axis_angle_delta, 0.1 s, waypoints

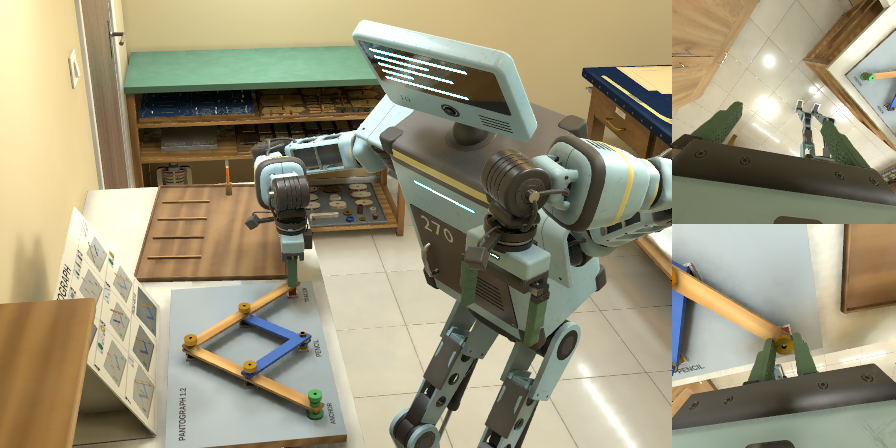R 338 -263 70, 0 0 -100, -51 -86 0, 25. L 452 418 389, 0 0 -100, 0 -100 0, 110. Base. Camera 1245 1062 1067, -54 -70 -47, -79 61 1

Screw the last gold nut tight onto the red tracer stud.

right position: 0.0 0.1 0.0; rotation: 0.52 -0.14 -0.84 0.4; gripper: 1.5
left position: 0.0 0.0 0.0; rotation: -0.14 0.77 -0.62 0.1
base: 0.0 0.0 0.0
